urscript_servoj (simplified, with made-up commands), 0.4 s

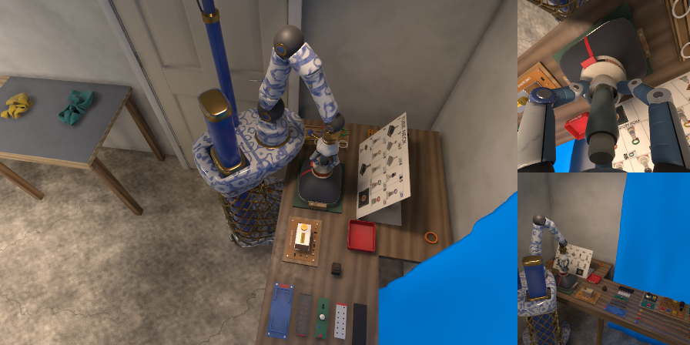R joints 53 8 -9 143 2 34 -53, 182 -225 214, -3 6 -100, 98 -17 -4, 43, tips 0 -30 146, 25 14 145, -26 15 145. Torso joints 588. Base. Camera -348 -826 1366, 19 50 -84, 88 -47 -8
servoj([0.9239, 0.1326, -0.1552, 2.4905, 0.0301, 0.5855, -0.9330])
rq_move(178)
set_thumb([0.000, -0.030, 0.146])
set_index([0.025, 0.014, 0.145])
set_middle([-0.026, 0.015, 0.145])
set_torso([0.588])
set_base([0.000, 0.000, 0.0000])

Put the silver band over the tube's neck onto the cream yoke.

servoj([0.9255, 0.1347, -0.1540, 2.5071, 0.0374, 0.5500, -0.9398])
rq_move(204)
set_thumb([0.000, -0.001, 0.131])
set_index([-0.010, -0.006, 0.123])
set_middle([0.009, -0.009, 0.122])
